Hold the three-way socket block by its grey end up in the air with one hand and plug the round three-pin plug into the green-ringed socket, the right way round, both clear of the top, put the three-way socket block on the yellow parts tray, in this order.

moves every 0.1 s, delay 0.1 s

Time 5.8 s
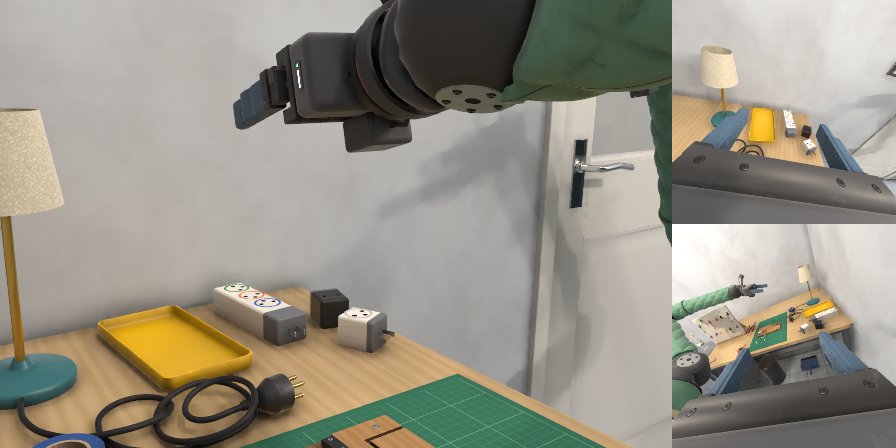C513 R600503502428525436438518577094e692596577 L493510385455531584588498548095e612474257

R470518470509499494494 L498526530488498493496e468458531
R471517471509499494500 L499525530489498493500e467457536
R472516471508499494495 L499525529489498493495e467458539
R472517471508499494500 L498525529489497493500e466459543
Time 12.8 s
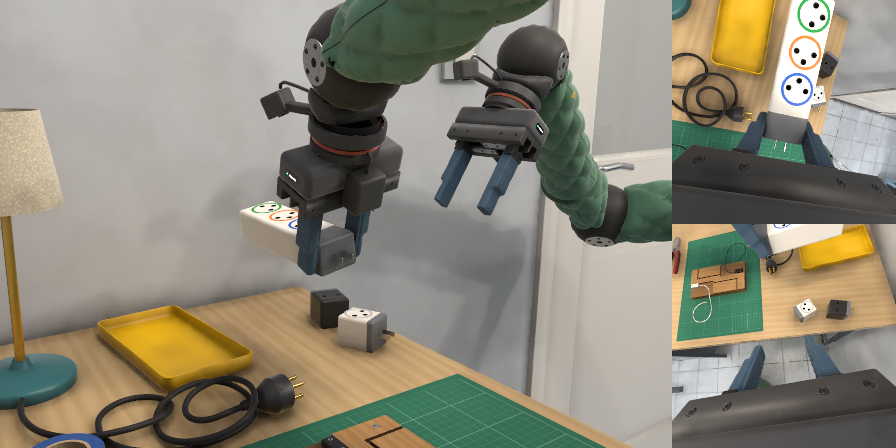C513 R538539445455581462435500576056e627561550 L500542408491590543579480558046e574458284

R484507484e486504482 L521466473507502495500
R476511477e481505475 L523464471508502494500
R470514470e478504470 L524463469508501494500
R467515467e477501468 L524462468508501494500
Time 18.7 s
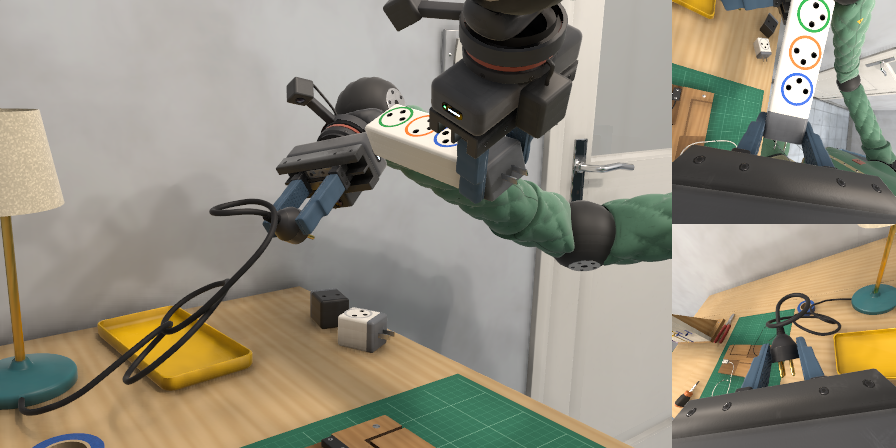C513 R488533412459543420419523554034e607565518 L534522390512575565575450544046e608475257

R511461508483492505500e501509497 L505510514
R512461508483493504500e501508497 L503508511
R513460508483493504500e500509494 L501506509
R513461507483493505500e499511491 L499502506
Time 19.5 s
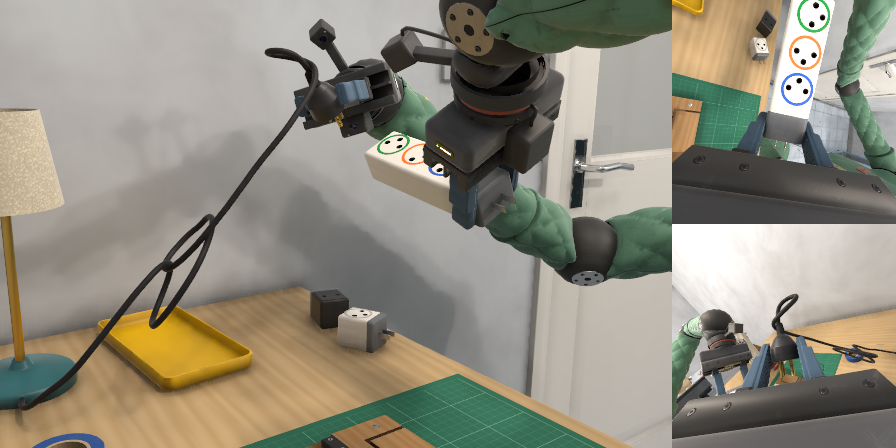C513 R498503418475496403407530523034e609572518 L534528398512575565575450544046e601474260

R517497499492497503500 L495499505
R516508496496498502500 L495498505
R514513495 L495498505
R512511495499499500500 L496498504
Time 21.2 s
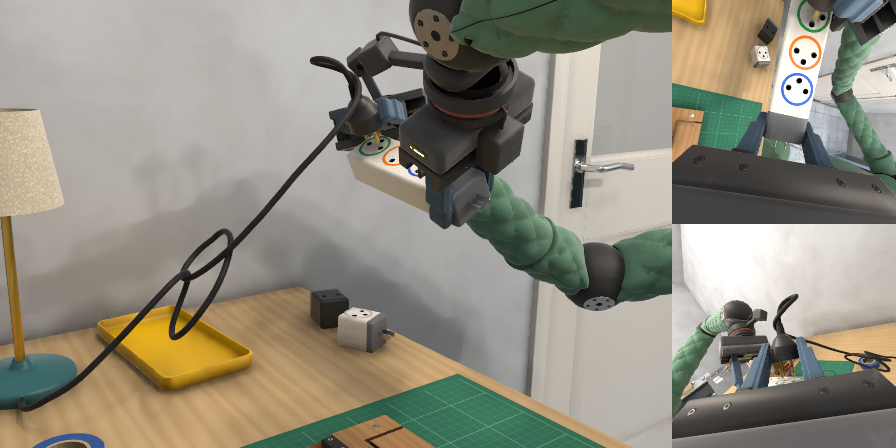C513 R507509417473487405406526523034e615582522 L530529401512575565575450544046e596474262

R504502502
R504502502
R503501502
R503502503499500500500
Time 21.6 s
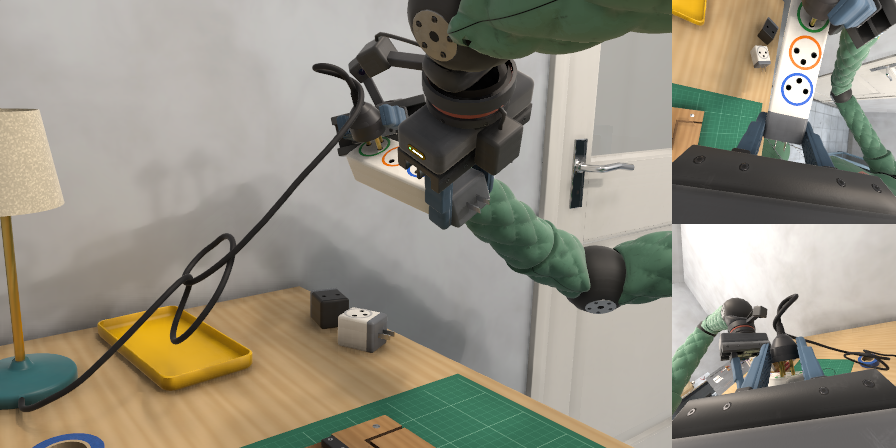C513 R507511418473487405406526523034e616584522 L530529401512575565575450544046e595474262

R503502502501500501500
R503501502502499502500
R504500503499499503500
R503499504495501503500
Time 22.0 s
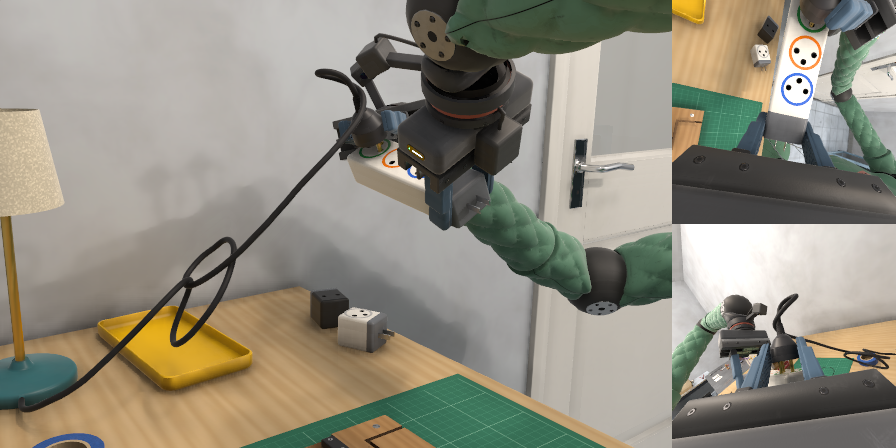C513 R508512418474487404406524522034e616585522 L530529401513575565575450544046e595474262

R502499504494503500500
R501500504495503496500 L501496500
R501501503499503494500
R501501501503501494500
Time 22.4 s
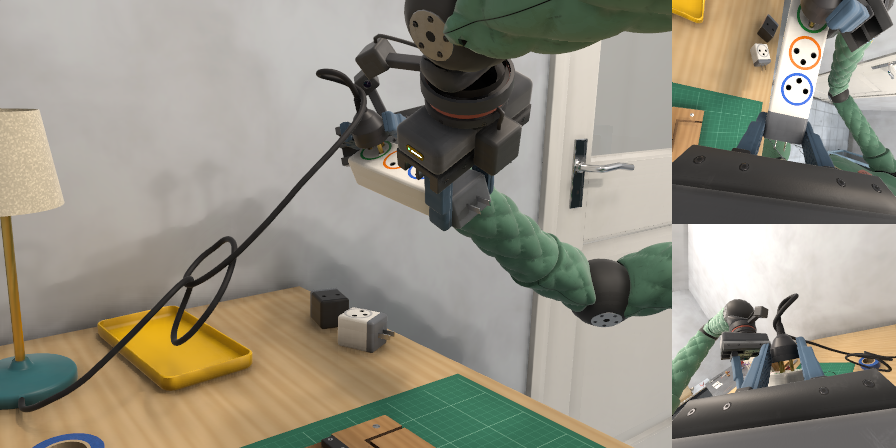C513 R508512419470481406407528524034e618588523 L530529401513576564575450544046e595474262

R502501500506499497500
R503501500506497501500
R503500502501498503500
R503499503497501503500
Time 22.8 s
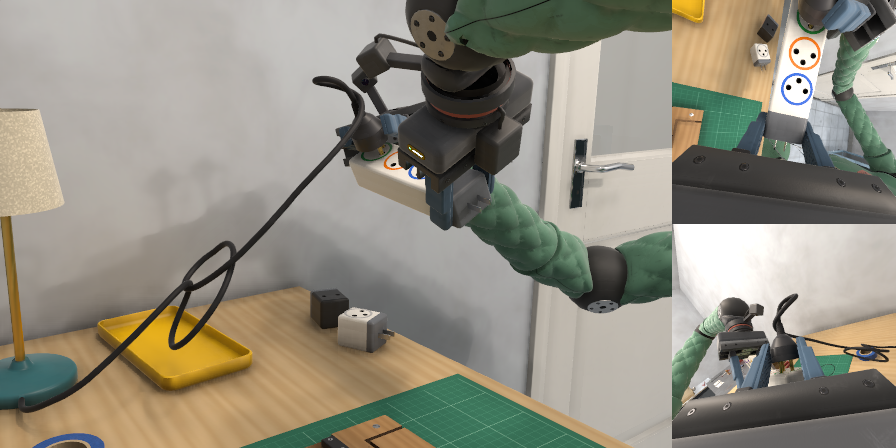C513 R508513419471488405408529524034e618585525 L530529401513575564575450544046e595474262

R503499503496501502500
hold
hold
hold
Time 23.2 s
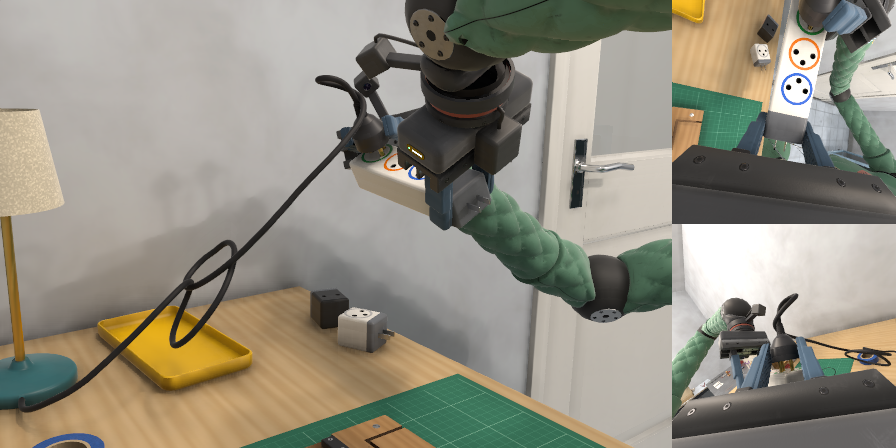C513 R508513419470484406407528524034e618588523 L530529401513575564575450544046e595474262

R500501500500500501500 L499499498501499502500
R498504500499500502500 L497502497501499503500
R496508499497500503500 L493506496499499504500
R493512498496500504500 L491509494498499505500
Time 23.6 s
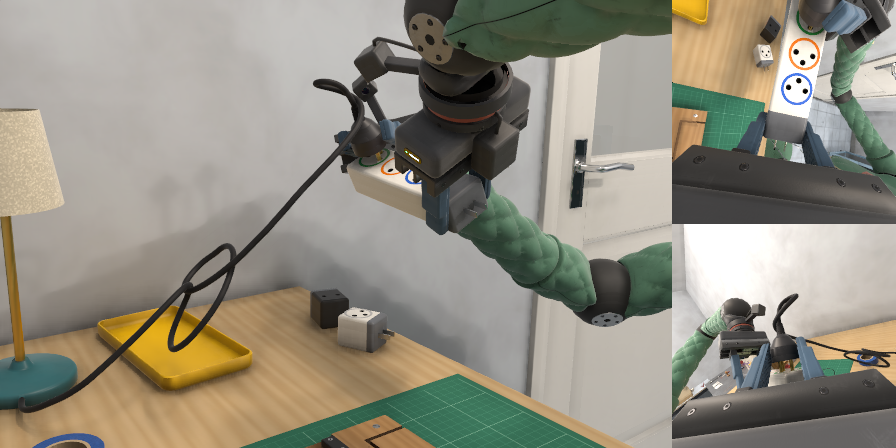C513 R507515419471481406407527524034e618591520 L528531400511577563576453545046e594473263

R492515498495500505500 L488513493497499505500
R491517498494500505500 L487514493496499506500
R490517497494500506500 L486515493496499507500
R490517497494500506500e499516474 L487514492496499507500
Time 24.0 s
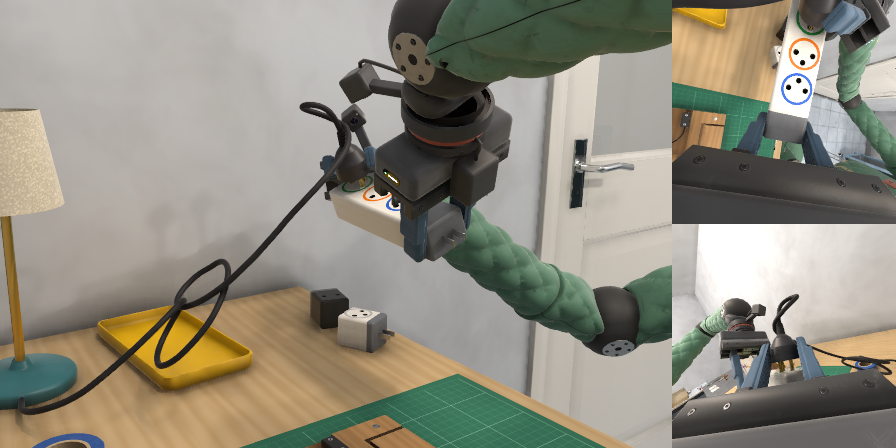C513 R502522417473472408405522522034e619601509 L522538398505582557579462548046e593469265

R491516497495500505500e499509483 L488513493496500506500
R493514498496500504500e499504489 L490511494497500505500
R495510499497500504500e498501492 L493508496498500504500
R497506499498500503500e497499495 L496503497500499504500
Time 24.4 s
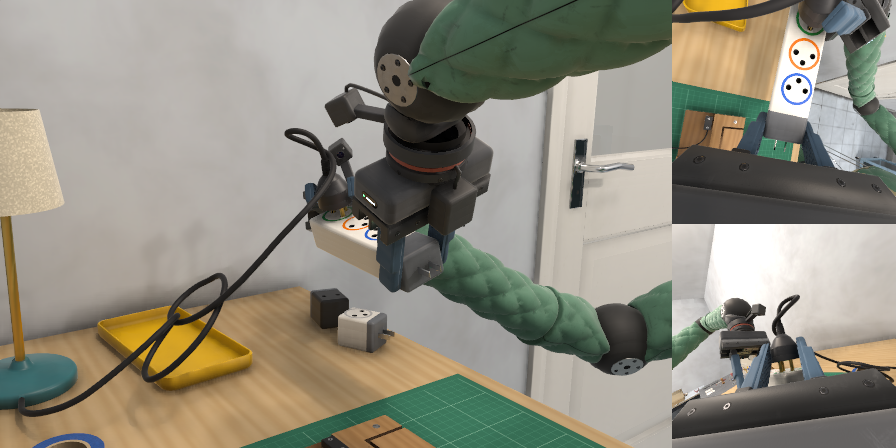C513 R498529416475464410404517520034e619604505 L517544395500586551581470550046e591466268

Re497498497 L499500498
hold
hold
L501496500501500501500
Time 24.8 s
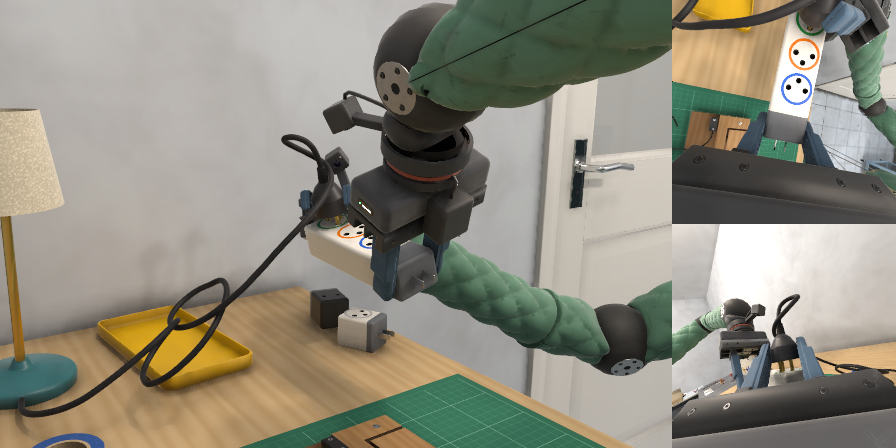C513 R498530416475463410403516520034e619604505 L517545395498586551581472551046e591465268

hold
hold
R502498501501500500511
hold
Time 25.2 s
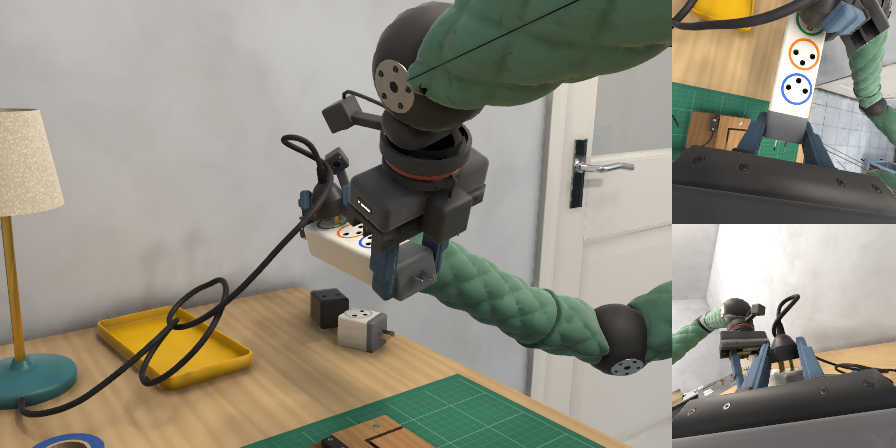C513 R498530416475463410403516520034e619603505 L516545395499586551582472551046e591465269

hold
hold
R502498500500500500503
R501497500
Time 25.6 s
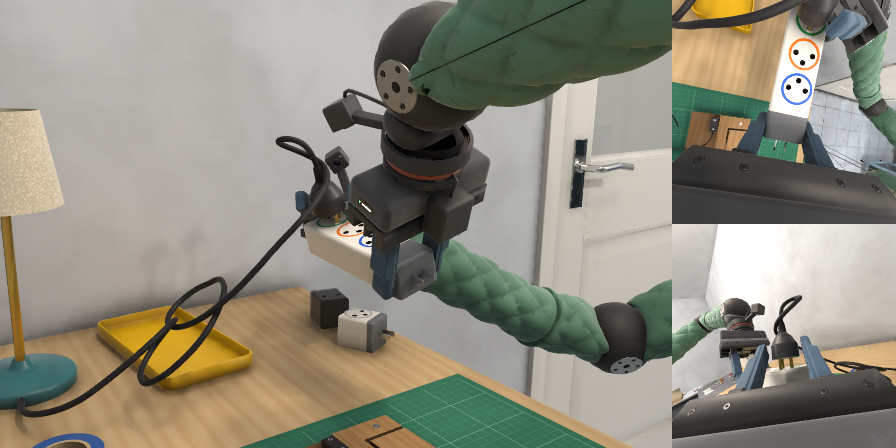C513 R498530416475464410404516520048e619603505 L516545395498586551581472551045e591466268

R501497501500500500506
R503499506
R505502512500500501510
R507506520
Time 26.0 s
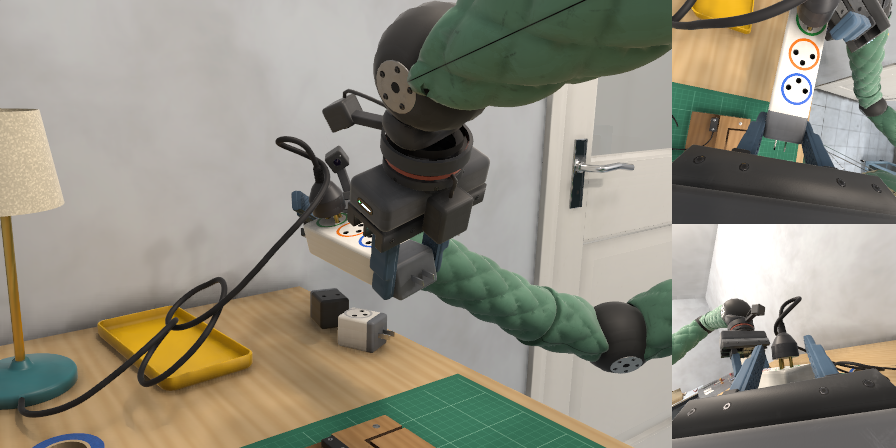C513 R498530419475464410403516521064e620604507 L516545395498586551581471551045e591466268

R509508525500500501509
R509508525502500505500
R508506519505500511505
R505502511510500519500
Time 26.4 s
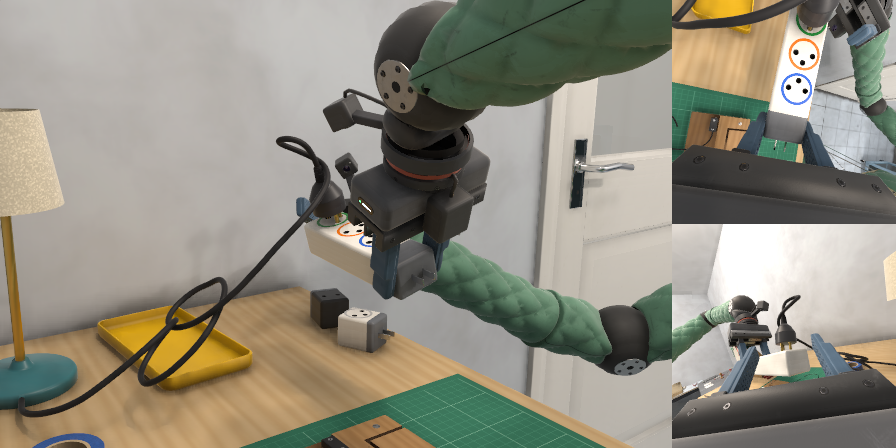C513 R501534428477465409403508521078e623606511 L517545395498586551581472551045e591466268

R503498504514499526504
R503496499515499530500
R502497498516499532505
R502496498516499532500
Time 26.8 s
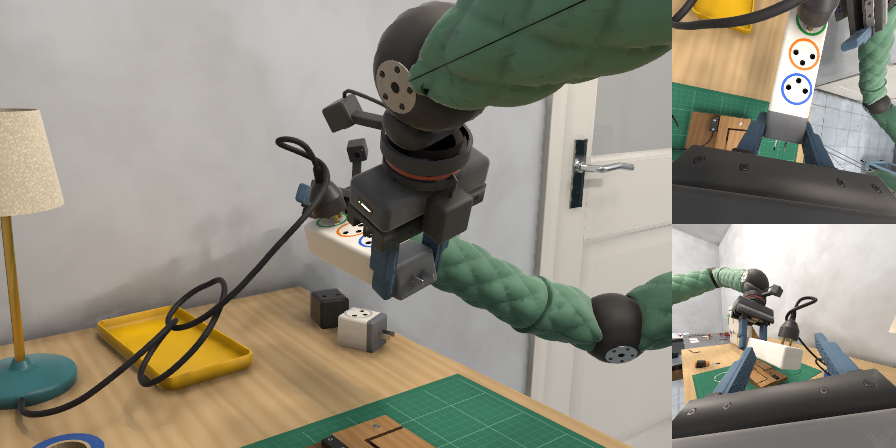C513 R502534429490479403408464517087e618599511 L516545395498586551581471551045e591466268

R502495498517499533504
R501497499517500532500e487468510
R500498499517500532505e489464516
R500498500517500532500
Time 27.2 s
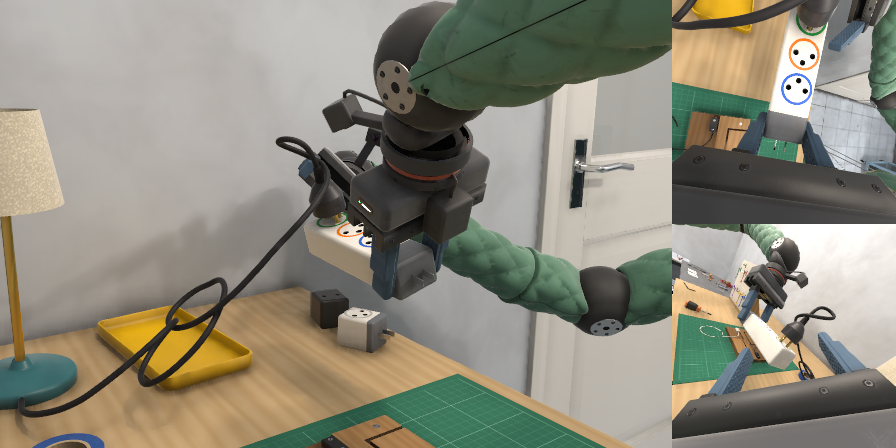C513 R501533429496501400436423502096e614586516 L516545395498586551581471551045e591466268

R499497499516499532503
R499498496514499528500
R499499492512500523497
R499500488508500515500
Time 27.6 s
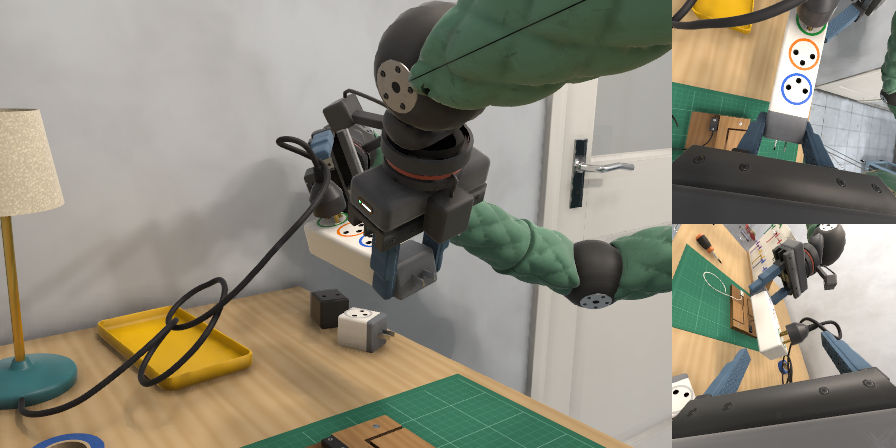C513 R500534427492520402472405483098e611578519 L516545395498586551581471551045e591466268

R500501485504500507500
R500502485
R501501490
R501499495
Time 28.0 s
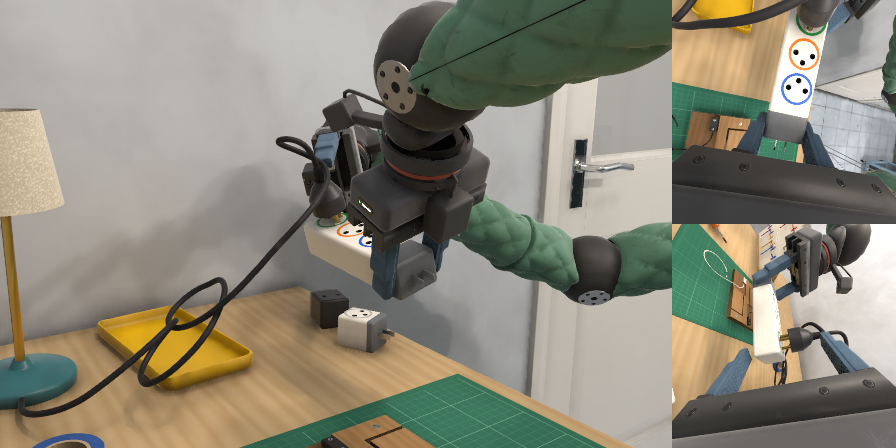C513 R499535421491523403478405479096e610578516 L516545395498586551581471551045e591466268

R502498499
hold
hold
R499500497500500501496
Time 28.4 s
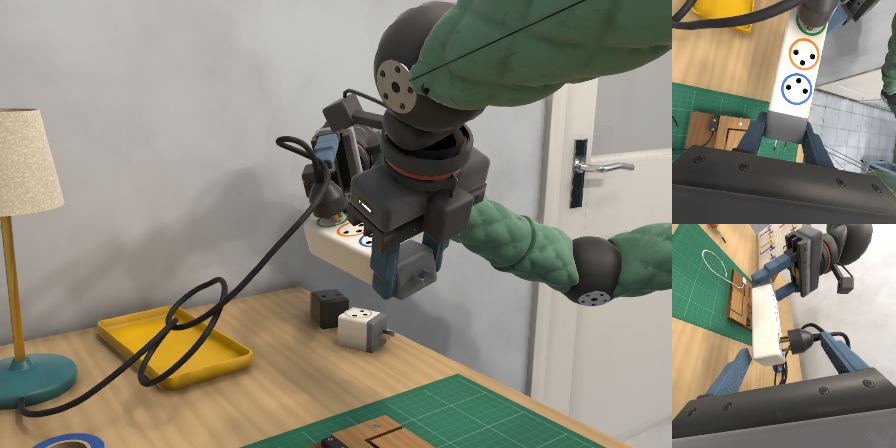C513 R500535421491523403478405480096e610578516 L517545395498586551581472551045e591466268

R498501494499499501486
R499500495
hold
hold
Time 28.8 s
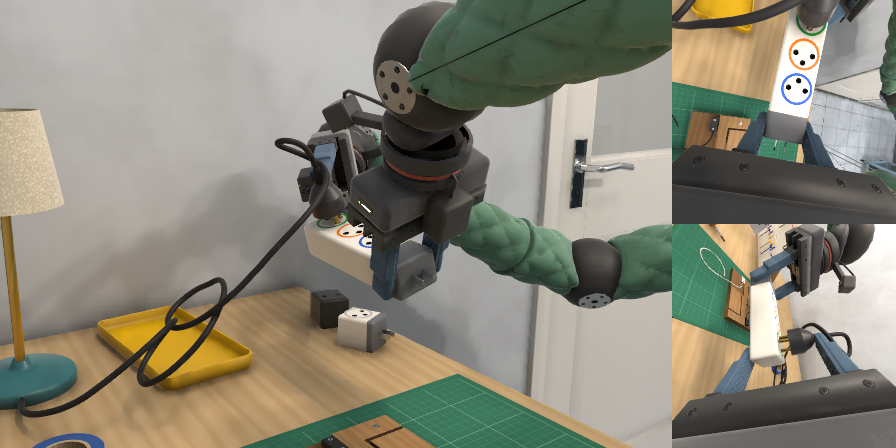C513 R498535419492522403479404480082e609578514 L516545395498586551581471551046e591466268

R502498500500500500488
R502499500
R502500500501500500479
R502500500
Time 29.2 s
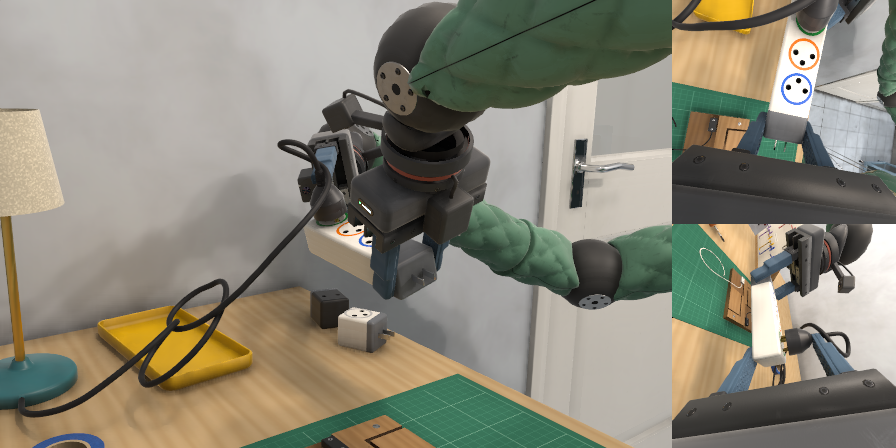C513 R499536420491521403479404481072e609579514 L517545395498585553581470551046e592466268

R503501501501500500460
R503501501501500500460
R503501501501500499460
R502500500502500499460
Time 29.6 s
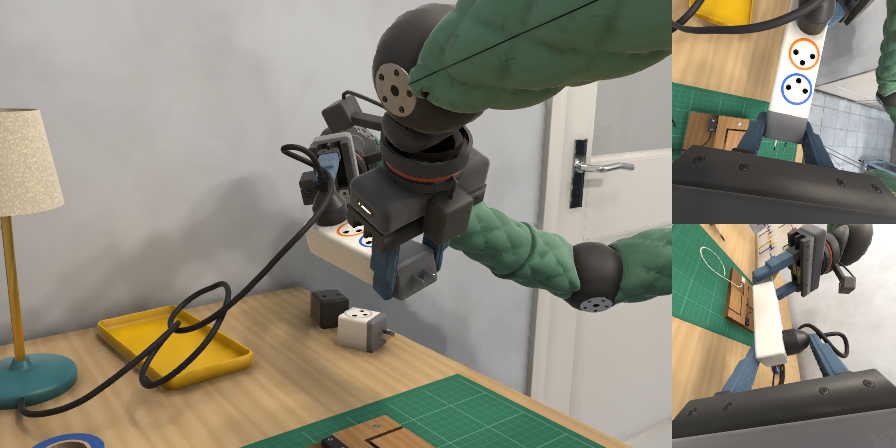C513 R499536420491520402480404482068e610580515 L517545395499585552581470550046e591466268

hold
hold
hold
hold
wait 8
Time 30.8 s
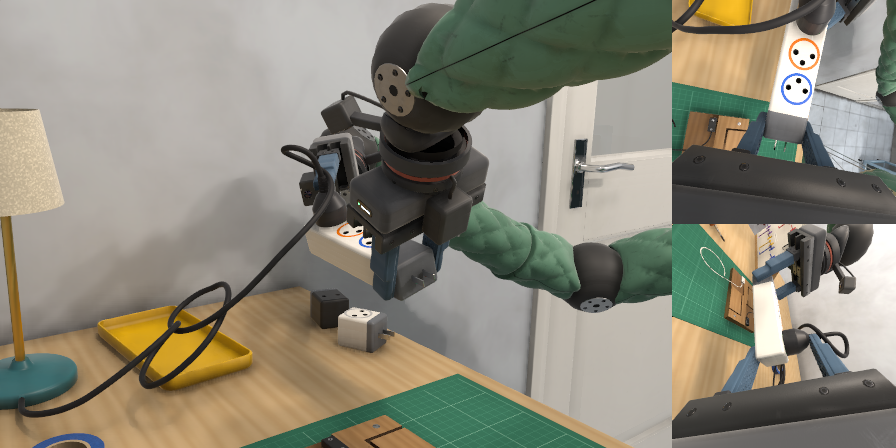C513 R499537420491520403480404482068e610580515 L517545395499585552581470550046e591466268

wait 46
R502499500502500500518
hold
hold
hold
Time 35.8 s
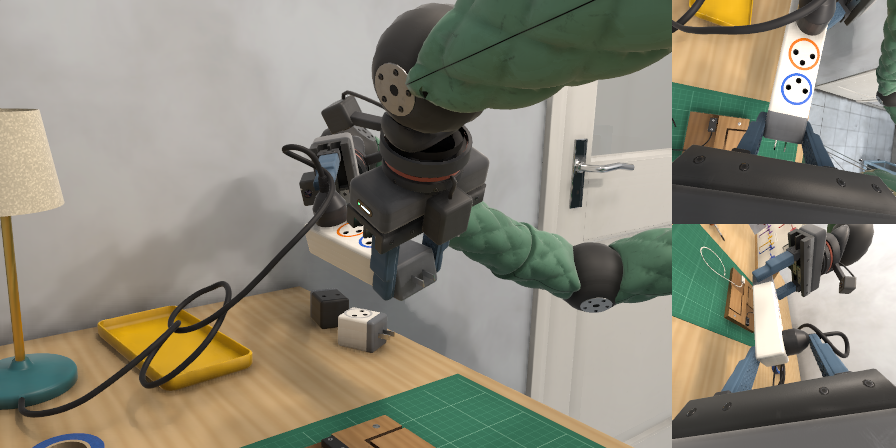C513 R499537420491521403480404481082e610580515 L516545395498585552581471551046e591466268

hold
hold
hold
R502498501
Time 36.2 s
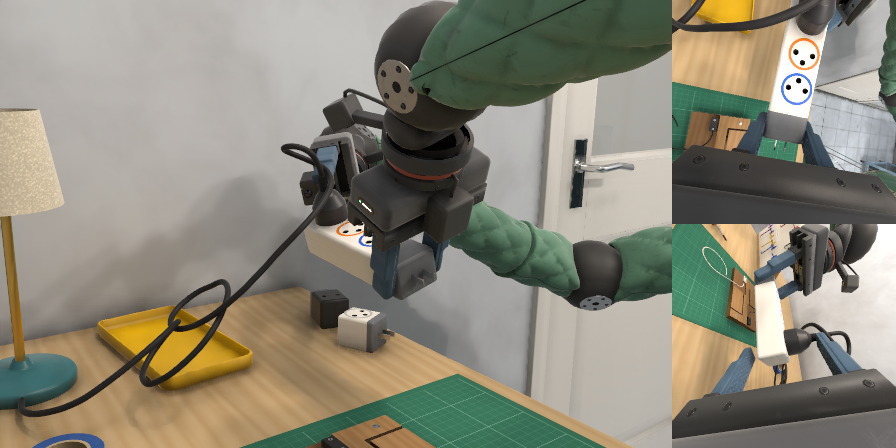C513 R499537420491522403479404480086e610579515 L516545395498586551581471551046e591466268

R502497503
R502496509
R504495515 L501498501
R506493522502501500500 L497499503500500501500
